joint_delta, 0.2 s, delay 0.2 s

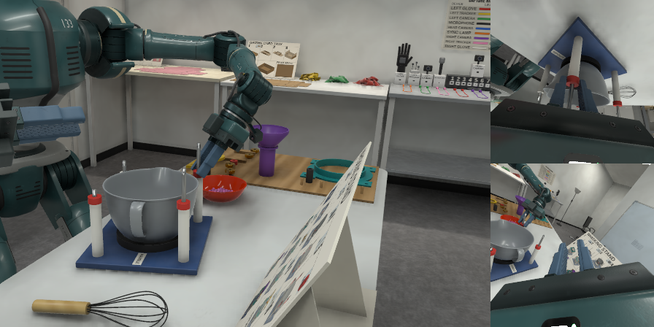R joints 69 57 -69 75 -12 61 -134, 569 -218 307, 24 97 -1, 69 -16 71, 20. L joints 89 48 -101 91 -54 70 -83, 450 149 134, -24 -54 -80, 91 -42 1, 22. Torso joints 344. Base. Camera 1096 -540 439, -58 76 -29, 79 62 4

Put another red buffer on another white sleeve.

L503499498502497500504478
